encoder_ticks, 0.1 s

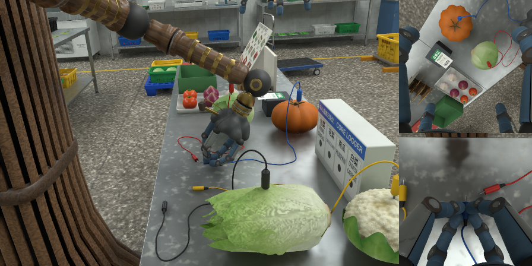R joints -77 71 114 85 -82 -95 -63, 433 89 33, -52 -3 -85, 55 75 -37, 13, tips 0 -15 177, 14 0 176, 3 17 177, -17 -3 177. L joints 62 97 -80 102 99 -98 130, 665 385 456, 0 0 -100, 0 -100 0, 195, tips 0 110 179, 110 0 179, 0 -110 179, -110 0 179. Torso joints 442. Camera 479 -913 571, -7 91 -41, 100 5 -5
1169,2860,3349,3015,1118,965,1330,13,0,-15,177,14,0,176,3,17,177,-17,-3,177,2756,3150,1132,3203,3170,934,3532,195,0,110,179,110,0,179,0,-110,179,-110,0,179,442

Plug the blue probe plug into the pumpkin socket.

1165,2872,3342,3033,1107,954,1323,9,0,-15,177,13,0,176,0,14,175,-13,0,175,2756,3149,1132,3203,3169,935,3532,195,0,110,179,110,0,179,0,-110,179,-110,0,179,443
